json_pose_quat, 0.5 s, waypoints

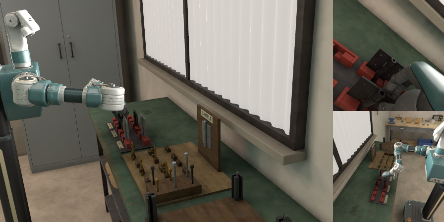R 465 68 869, 8 1 -100, 100 1 8, 2, tips 16 38 125, 23 55 125, 6 55 126, -10 43 56, -22 42 51. Base. Camera 187 -1647 1490, 28 90 -33, 95 -31 -6
{"arm": {"position": [0.465, 0.068, 0.869], "rotation": [0.022, 0.701, 0.712, 0.031], "gripper": 0.002, "thumb": [0.016, 0.038, 0.125], "index": [0.023, 0.055, 0.125], "middle": [0.006, 0.055, 0.126], "ring": [-0.010, 0.043, 0.056], "little": [-0.022, 0.042, 0.051]}, "base": [0.000, 0.000, 0.000]}

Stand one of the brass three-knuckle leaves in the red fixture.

{"arm": {"gripper": 0.017, "thumb": [0.015, 0.030, 0.125], "index": [0.023, 0.063, 0.125], "middle": [0.006, 0.063, 0.125], "ring": [-0.010, 0.042, 0.060], "little": [-0.021, 0.040, 0.056]}}
